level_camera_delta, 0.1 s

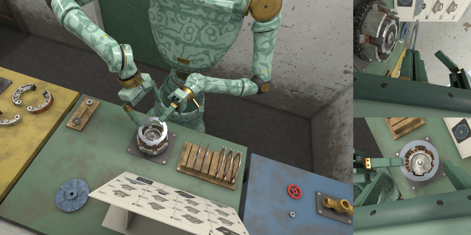R -35 616 416, 41 88 -25, -52 0 -85, 110. L 16 685 428, -63 20 -75, -12 -98 -16, 2. Base. Camera 807, 8 84 54, 99 -10 0

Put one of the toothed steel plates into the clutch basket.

R500500500 L500503500500500500498 B500500500
